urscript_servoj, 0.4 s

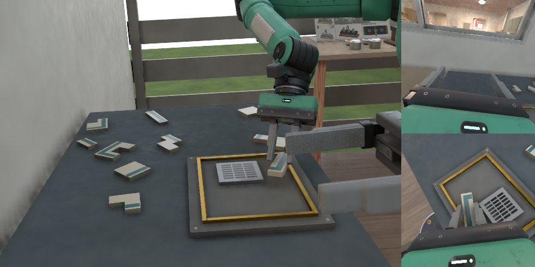R joints 89 28 -106 129 -125 49 44, 421 44 67, 21 54 -82, 93 -36 0, 28. L joints -13 29 43 142 -133 54 -1, 460 474 256, 100 4 -7, 4 -100 -7, 110. Torso joints 591. Base. Camera 539 797 414, 4 -93 -36, -100 -3 -5
servoj([1.5620, 0.4962, -1.8585, 2.2486, -2.1866, 0.8637, 0.7722]) # right
rq_move(191) # right
servoj([-0.2328, 0.5085, 0.7556, 2.4832, -2.3261, 0.9494, -0.0138]) # left
rq_move(0) # left
set_torso([0.591])
set_base([0.000, 0.000, 0.0000])

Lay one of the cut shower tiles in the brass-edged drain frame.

servoj([1.6134, 0.3506, -1.9005, 2.1064, -1.9170, 0.6920, 0.3676]) # right
rq_move(216) # right
servoj([-0.2347, 0.5078, 0.7561, 2.4835, -2.3251, 0.9470, -0.0150]) # left
set_base([0.000, 0.000, 0.0005])
